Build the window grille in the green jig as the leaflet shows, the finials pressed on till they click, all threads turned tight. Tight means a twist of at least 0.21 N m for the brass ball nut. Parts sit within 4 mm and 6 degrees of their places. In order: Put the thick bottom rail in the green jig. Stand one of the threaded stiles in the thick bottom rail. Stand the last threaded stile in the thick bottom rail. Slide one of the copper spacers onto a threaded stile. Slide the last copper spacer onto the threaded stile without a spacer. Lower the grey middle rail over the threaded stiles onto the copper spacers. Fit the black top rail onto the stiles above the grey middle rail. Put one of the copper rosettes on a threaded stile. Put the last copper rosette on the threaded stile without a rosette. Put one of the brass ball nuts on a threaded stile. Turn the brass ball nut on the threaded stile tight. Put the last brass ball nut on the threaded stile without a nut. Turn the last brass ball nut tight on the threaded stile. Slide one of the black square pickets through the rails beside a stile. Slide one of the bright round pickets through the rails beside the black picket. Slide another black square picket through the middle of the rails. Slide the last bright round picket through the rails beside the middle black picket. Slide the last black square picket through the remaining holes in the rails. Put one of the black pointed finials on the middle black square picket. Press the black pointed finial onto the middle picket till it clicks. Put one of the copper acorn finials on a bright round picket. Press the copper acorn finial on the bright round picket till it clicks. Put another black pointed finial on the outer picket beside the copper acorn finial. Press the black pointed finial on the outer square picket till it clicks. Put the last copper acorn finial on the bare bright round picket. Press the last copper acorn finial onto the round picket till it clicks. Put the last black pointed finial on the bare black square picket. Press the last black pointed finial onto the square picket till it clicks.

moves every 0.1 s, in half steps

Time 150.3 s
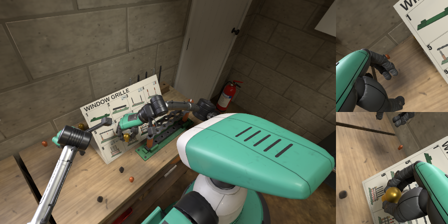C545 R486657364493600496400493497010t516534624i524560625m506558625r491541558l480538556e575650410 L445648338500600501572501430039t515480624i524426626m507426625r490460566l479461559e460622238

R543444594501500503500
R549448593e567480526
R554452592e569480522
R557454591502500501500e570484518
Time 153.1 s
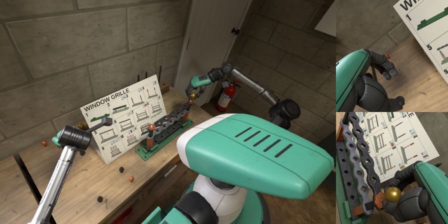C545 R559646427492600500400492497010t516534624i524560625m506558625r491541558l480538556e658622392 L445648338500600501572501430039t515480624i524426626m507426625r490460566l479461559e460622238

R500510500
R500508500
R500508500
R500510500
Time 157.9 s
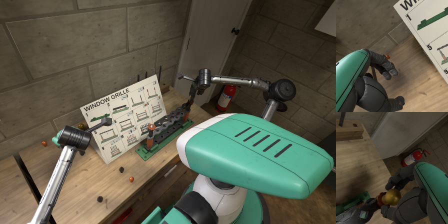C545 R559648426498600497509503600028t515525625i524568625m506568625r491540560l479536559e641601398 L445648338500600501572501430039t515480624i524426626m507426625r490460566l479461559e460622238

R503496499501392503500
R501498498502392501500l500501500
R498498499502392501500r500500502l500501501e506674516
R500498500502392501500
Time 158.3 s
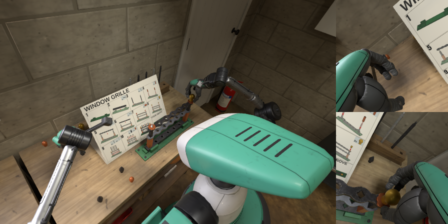C545 R559647426498600497437501577030t515524625i524569625m506569625r491540565l479538559e650636402 L445648338500600501572501430039t515480624i524426626m507426625r490460566l479461559e460622238

R502498501500392500500r499500502
R501498498502392501500l500501501
R501496498502392501500
R502496501501394503500e504448505
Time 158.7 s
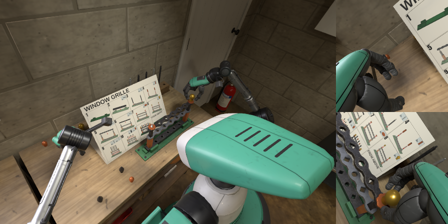C545 R559646426499600498401499511030t515524625i524569625m506569625r490540566l479539560e648646402 L445648338500600501572501430039t515480624i524426626m507426625r490460566l479461559e460622238

R503494502501396503500
R504494501501398503500e506334487
R504492501501398503500
R497494498501394503500
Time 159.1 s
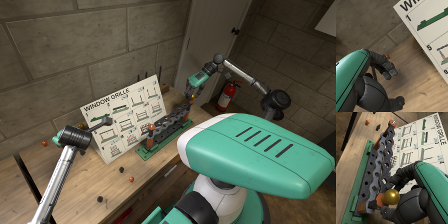C545 R560645426499600498419498441030t515524625i524569625m506569625r490540566l479539560e648617401 L445648338500600501572501430039t515480624i524426626m507426625r490460566l479461559e460622238

R494494501501392503500m501500500
R496496502501392503500
R497496501501392503500
R498498499501392503500
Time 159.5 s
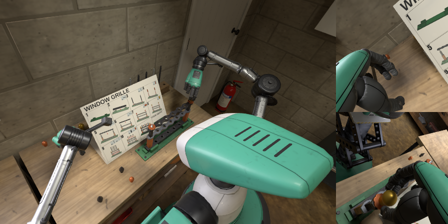C545 R559644427498600498484498401030t515524625i524569625m507569625r490540566l479539560e629603405 L445648338500600501572501430039t515480624i524426626m507426625r490460566l479461559e460622238

R498498499501394503500
R498500499502396501500e420450490
R498500499502396501500e415414458
R500496500500404500500e426416448
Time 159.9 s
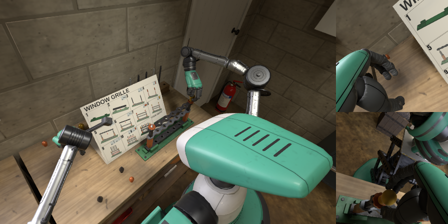C545 R559645427498600498556499417030t515524625i524569625m507569625r490540566l479539560e612592403 L445648338500600501572501430039t515480624i524426626m507426625r490460566l479461559e460622238

R503496499500440500500
Re487484487
R503502502
hold
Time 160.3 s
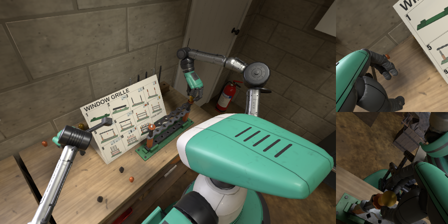C545 R559644427499600497570499428030t515524625i524569625m507569625r490540566l479539560e607586399 L445648338500600501572501430039t515480624i524426626m507426625r490460566l479461559e460622238

R498498499500510500500t500504500i500496500m500497500
R500498500500546500500t500504500i500498500m500499500e526526522
R501500503501586498500t501512497i499494498m499495498r500501498l500500498e554554538
R504502505498606499500t500502499i500498499m500499500r500501500l501500500e572558533
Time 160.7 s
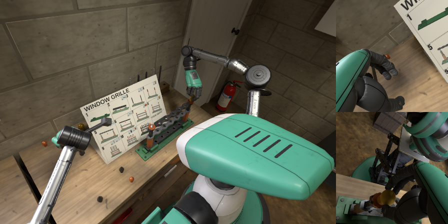C545 R559644427499600498535499406024t514528624i524567625m506567624r490540565l478539559e612591403 L445648338500600501572501430039t515480624i524426626m507426625r490460566l479461559e460622238

R505502503498608499500t502510498i499493499m500496499r500500499l500500499
R502498501498608499500t504519495i498489498m500491498r500500497l500500498
R501498498499608497500t504525491i498487496m499487495l501500497e594546493
R501498498501608498500t504524492r500500497l501501497e607570492
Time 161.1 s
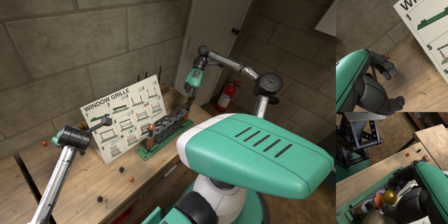C545 R559645427499600498459498409021t514530624i524565625m506566625r490540563l479539557e629599403 L445648338500600501572501430039t515480624i524426626m507426625r490460566l479461559e460622238

R503498499500608500500r500500497l501501498
R503498499500606500500t503522493i498488497l500500498
R504498498499604497500t503520493i498489497m500489496r500500497l500500498e577608486
R502500497498604496500t503519494i498490497m500490496l500500498
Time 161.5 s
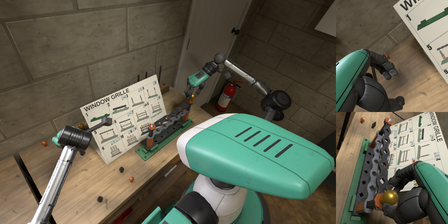C545 R560644427499600498408499462021t514530624i524565625m506566625r490540559l479540554e648618400 L445648338500600501572501430039t515480624i524426626m507426625r490460566l479461559e460622238

R498500499498604499500t503517495i499491498m500491497r500501497l500501498e503678517
R497498501500606500500t502515496l500501498
R501498503499610497500i499492498m500492497
R501498498498610496500t502513497r500501499l500501499
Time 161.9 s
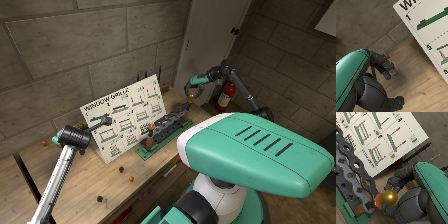C545 R559644427499600497407500536021t515529624i524564625m506566625r490541557l478541552e648645402 L445648338500600501572501430039t515480624i524426626m507426625r490460566l479461559e460622238

R501498498499610497500t502512497i499494498m500494498l500501499
R500498500501608498500t502511497i499495498r500501499
R500496500499608497500t502510498i499496499m500495499r500501499
R500496500498608499500
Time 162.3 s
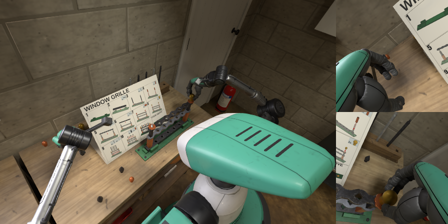C545 R559645427499600497450502587022t515529624i524565625m506566625r490542556l478542551e650630401 L445648338500600501572501430039t515480624i524426626m507426625r490460566l479461559e460622238

R500496500500610500500t502512497i499494499m500494498e466318472
R498498499501608498500t501511497i499494499
R497498501499608497500t501509498i499496499m500496498
R499496502498608499500t501507498i499497499m500497499
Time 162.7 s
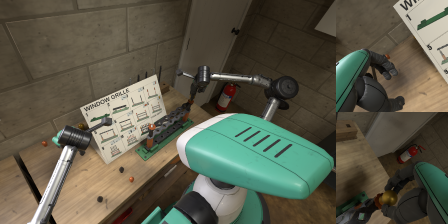C545 R559645427499600497535503594022t515528625i524565626m506566625r490542556l478542551e639596396 L445648338500600501572501430039t515480624i524426626m507426625r490460566l479461559e460622238

R500496500500608500500t501506499i499498499r500500501l501500501
R500498500501608498500r500500502l501499502
R499498502499608497500t501508498i499497499m500496498
R499498502498606499500t502509498i499496499m500495498
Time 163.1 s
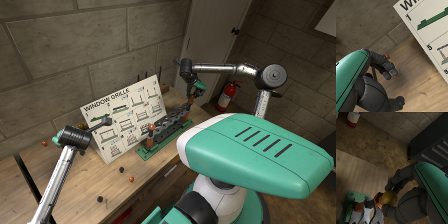C545 R559645427499600497591502542023t514528625i524565625m507566625r490542558l479541553e618583394 L445648338500600501572501430039t515480624i524426626m507426625r490460566l479461559e460622238

R500498500498602499500r500500499l500500499
R502496501500568500500t502511497i499495499m499494498
R502496501500528500500r499501498
Rl500501499
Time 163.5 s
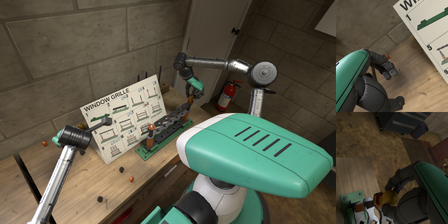C545 R559645427498600498600502503022t515529624i524565626m506566625r490542557l478541552e610582395 L445648338500600501572501430039t515480624i524426626m507426625r490460566l479461559e460622238

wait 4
R501494498
hold
hold
R501496498500458500500t501508498i499496499m500495498
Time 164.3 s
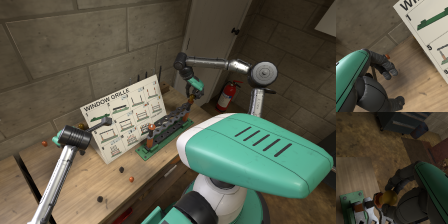C545 R559645427498600497600502503022t515529624i524565626m506566625r489543556l478542551e610582395 L445648338500600501572501430039t515480624i524426626m507426625r490460566l479461559e460622238

R501496498502414501500t500503499i500498499m500498499
R502494497503394502500t499500500i500501500m500501500e573516498
R502494497501392503500t499499500m500502500
R503496499501392503500t499499500i500502500m500502500
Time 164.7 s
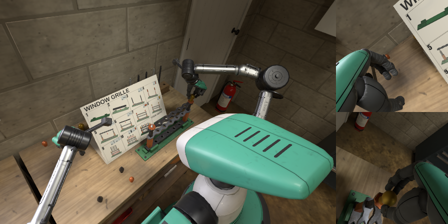C545 R559644427498600497575503566026t515526625i524567626m506567625r489543556l478542551e623585395 L445648338500600501572501430039t515480624i524426626m507426625r490460566l479461559e460622238

R503500499502394501500t499498500i500502500m500503500
R501500498502394501500i500503500
R501500498502394501500i500502500m500501500
R502500501502392501500t500499500m500499500r500499501l500499501
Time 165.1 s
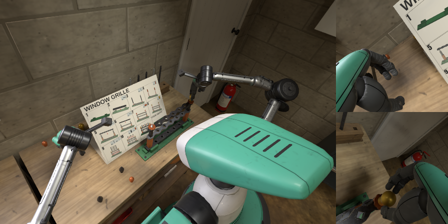C545 R559644427498600497508503600030t515525625i524569626m506570625r489543556l478542551e643602397 L445648338500600501572501430039t515480624i524426626m507426625r490460566l479461559e460622238

R502502501502392501500r500500503l500500503
R502502501500392500500r500499504l500499504
R501502498500392500500e493664522
R500502500500392500500m501500500r501497504l501497504
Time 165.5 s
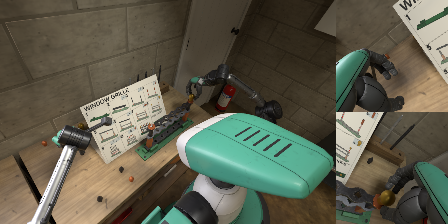C545 R559644427499600498435501576030t515524625i524569626m506569625r490542560l478541555e649637402 L445648338500600501572501430039t515480624i524426626m507426625r490460566l479461559e460622238

R502502501501392503500r501498504l501498503
R502500501501392503500l501499503
R502500501501394503500r500500502
R500500500502404501500r500500502l501500502
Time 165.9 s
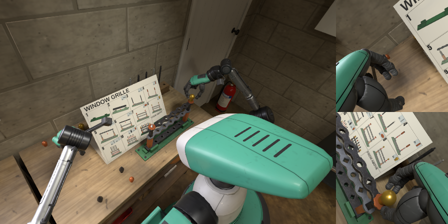C545 R559644427499600497400499510030t515524625i524569626m507569625r491540564l478539558e648643403 L445648338500600501572501430039t515480624i524426626m507426625r490460566l479461559e460622238

R503500499502418501500e520370484
R506498502502424501500r500500502l500500501e507350478
R502498501501414503500
R497498501501402503500
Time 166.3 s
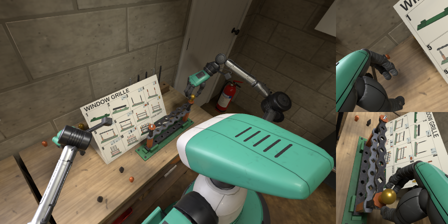C545 R560644427499600498412498452031t515524625i524570626m507569625r491540566l479539560e648616400 L445648338500600501572501430039t515480624i524426626m507426625r490460566l479461559e460622238

R494500501501394503500
R494500501501392503500i500498500
R497500501501392503500
R498500499501392503500i500499500
